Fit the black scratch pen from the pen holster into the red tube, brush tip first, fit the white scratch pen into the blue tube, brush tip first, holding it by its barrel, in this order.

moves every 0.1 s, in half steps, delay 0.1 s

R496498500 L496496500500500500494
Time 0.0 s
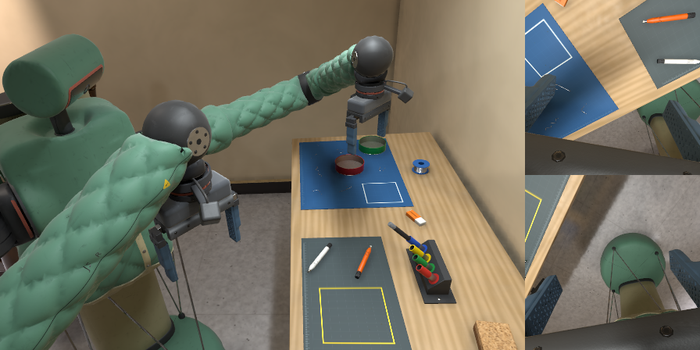C532 R466609366500600500424500434110e386604284 L554621470500600500424500434110e526621579

L500500494500496500500
L505508482500488500476
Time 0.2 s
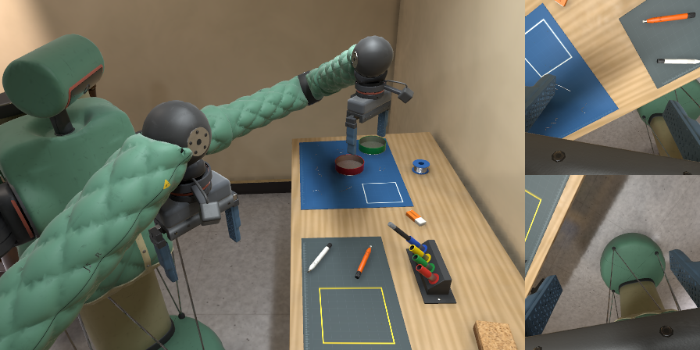C532 R466609366500600500424500434110e386604284 L553621469500600500425500434107e526621579

L512522461500474500500
L520536439500460500480
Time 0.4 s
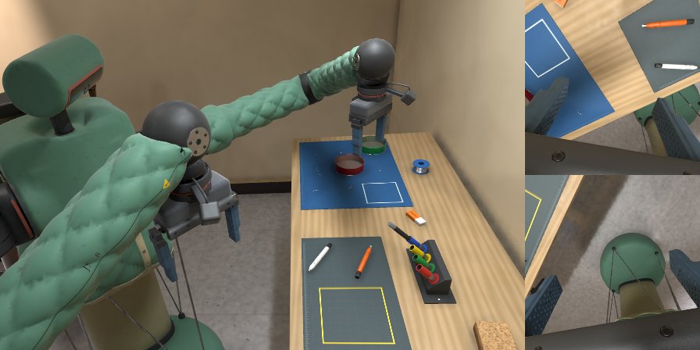C532 R466609366500600500424500434110e386605284 L555623465500600500431500427086e528620577

L527548420500450498500
L531554412500444498483
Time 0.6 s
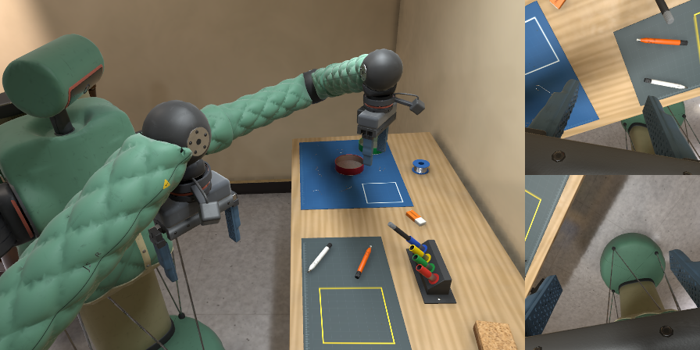C532 R466609366500600500424500434110e386605284 L558629457500600500446500416066e532617572

L531558412500442500500
Re506504504 L529560416498444500496e537444442
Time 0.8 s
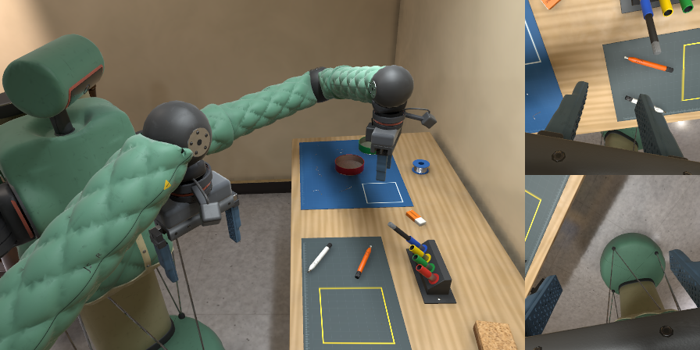C532 R466609366500600500424500434110e386604284 L562636447499600501465501406049e537613566

L524560430498454498500e527444452
L522570437498458496500e525446452
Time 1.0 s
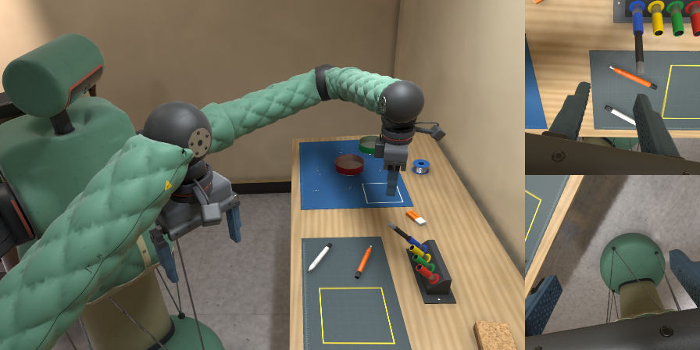C532 R466609366500600500424500434110e386604284 L564640442499600500476500403045e538610563

L521572447500464498500e523452455
L512544469500480498500e514466471
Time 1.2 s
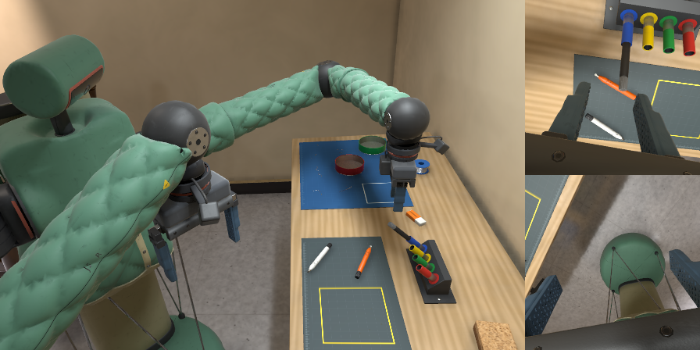C532 R465609366500600500424500435110e386605284 L566647437500600501487501401045e540608560

L501520490e507486486
hold
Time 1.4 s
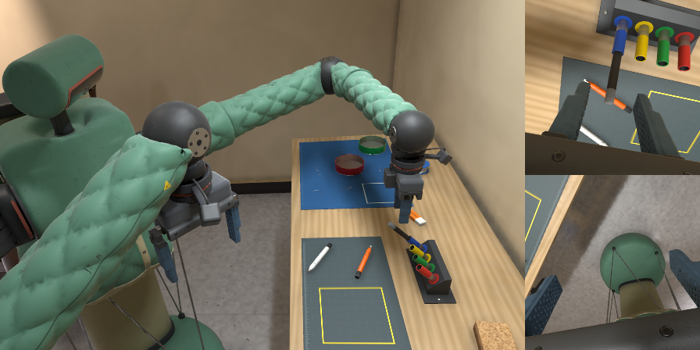C532 R466609366500600500424500434110e386605284 L567651434500600501493501400045e541604558

R496496502 L496496500498500500500
hold
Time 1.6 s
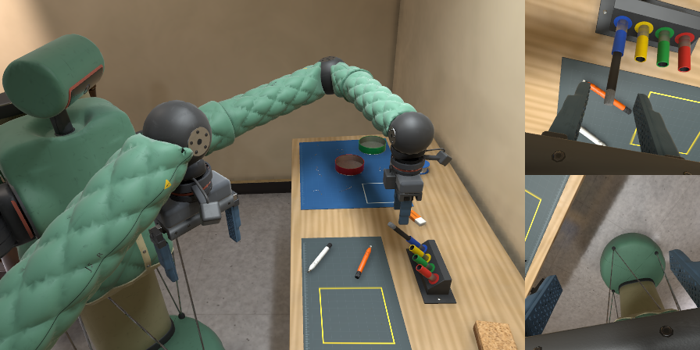C532 R466609367500600500424500434110e386605284 L567651434500600500493500400045e541604558

L498498500
hold
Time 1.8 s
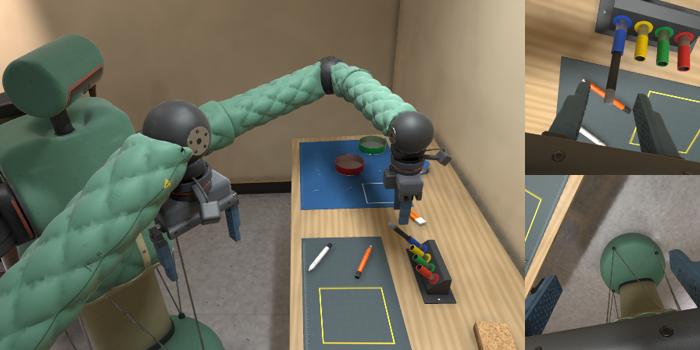C532 R466609366500600500424500434110e386605284 L567651434500600500493500400045e541604558

L496496500
L494494500
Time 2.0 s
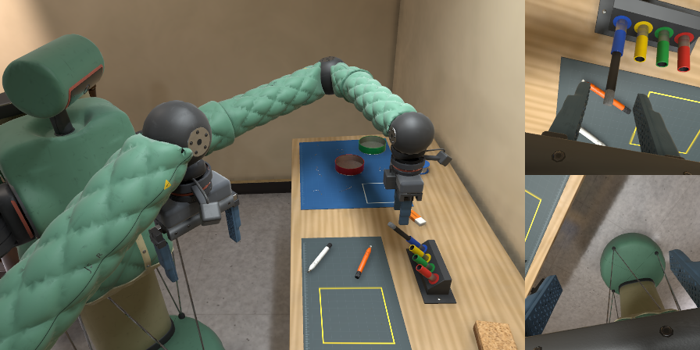C532 R466609366500600500424500435110e386605284 L567651434500600500493500400045e541604558

hold
hold
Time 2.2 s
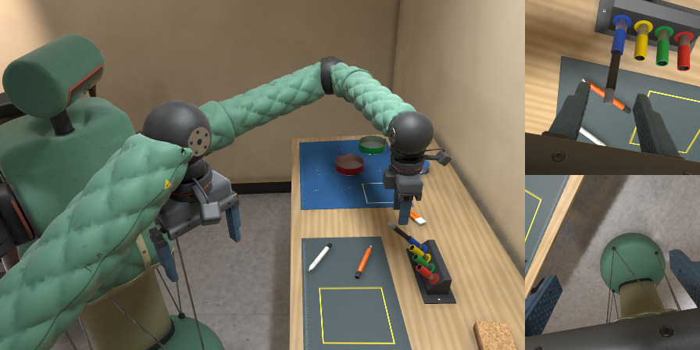C532 R466609366500600500424500434110e386605284 L567651434500600500493500400045e541604558

L498498500500500500491
L498514500
L498534500500500500483
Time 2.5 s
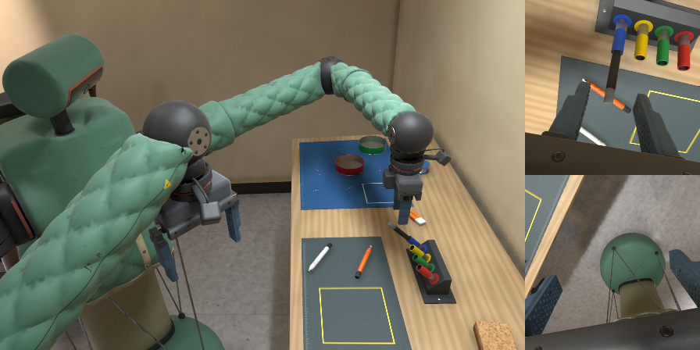C532 R466609366500600500424500434110e386605284 L567651434500600500493500400045e541604558

L498552502
L498556502
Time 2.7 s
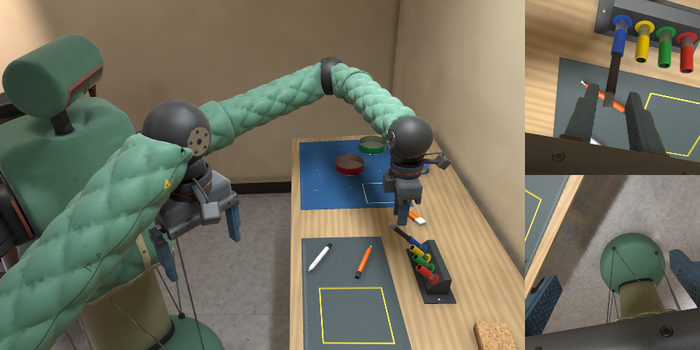C532 R466609366500600500424500434110e386605284 L567655434500600500493500400028e541604558

L498548502
L498532500
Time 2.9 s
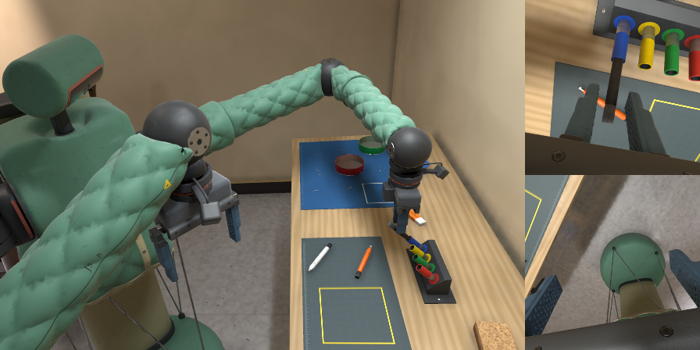C532 R466609366500600500424500434110e386605284 L567662434500600500493500400028e541606558

L496516500
L498502500500500498497
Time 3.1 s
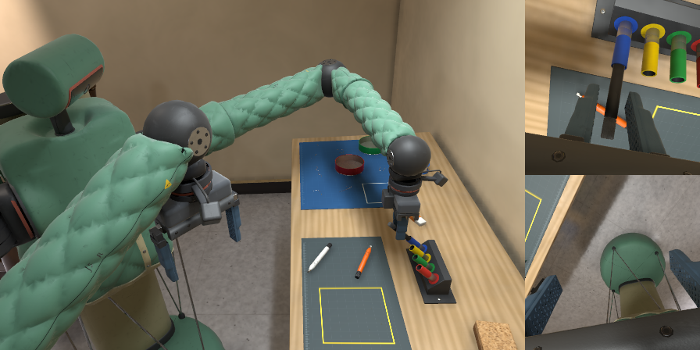C532 R466609366500600500424500434110e386605284 L567666434500600500493500400028e541606558

L498496500
L498496500500500500472
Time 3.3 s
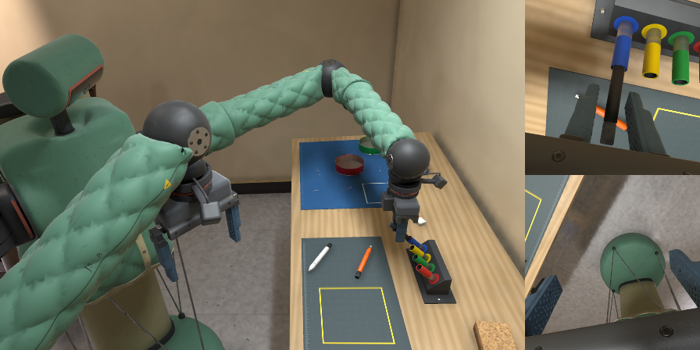C532 R466609366500600500424500434110e386605284 L567666434500600500493500400025e541606558

L496496500
hold
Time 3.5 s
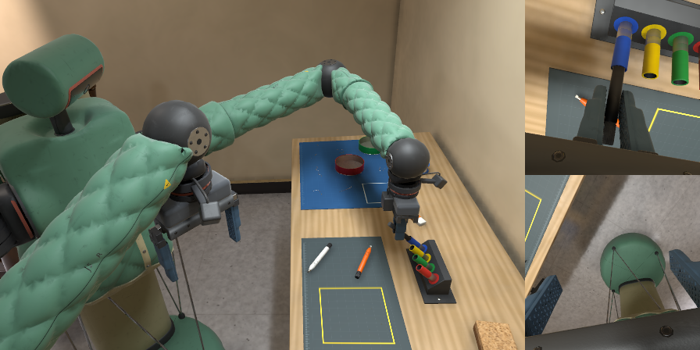C532 R466609366500600500424500434110e386605284 L567667434500600500493500400011e541606558

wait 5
L498494500
hold
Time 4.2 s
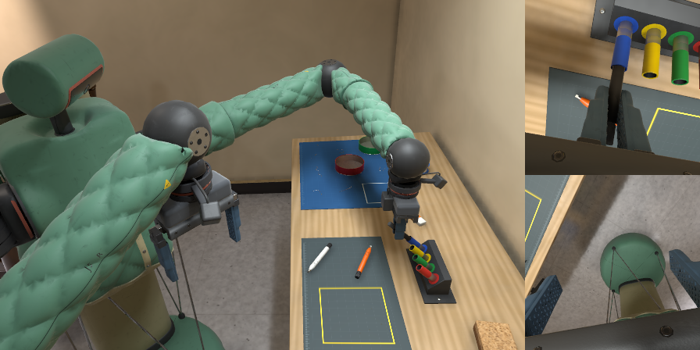C532 R466609366500600500424500434110e386605284 L567666434500600500493500400011e541606558

hold
hold
